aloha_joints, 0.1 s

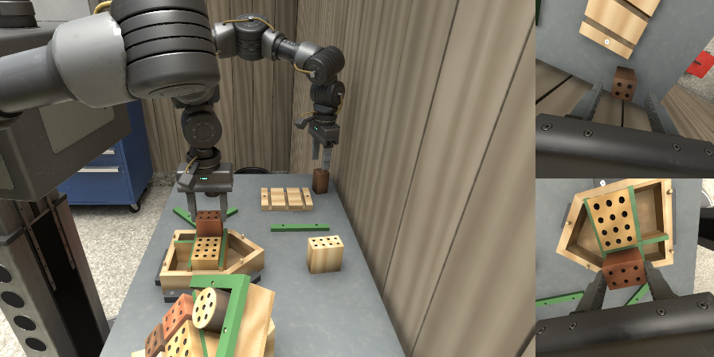R joints 106 2 -109 118 -66 5 105, 396 -33 969, 0 0 -100, -99 -15 0, 54. L joints 99 23 -117 60 -73 19 152, 647 308 960, 0 0 -100, -41 91 0, 63. Torso joints 766. Base. Camera 590 -610 1392, -10 87 -48, 99 12 1
[1.731, 0.407, -2.046, 1.055, -1.280, 0.333, 2.649, 0.57, 1.845, 0.039, -1.910, 2.054, -1.160, 0.093, 1.834, 0.49, 0.766, 0.000, 0.000, 0.000]

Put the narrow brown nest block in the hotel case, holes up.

[1.731, 0.408, -2.046, 1.058, -1.281, 0.331, 2.651, 0.57, 1.781, 0.027, -1.949, 2.030, -1.149, 0.025, 1.815, 0.40, 0.767, 0.000, 0.000, 0.000]
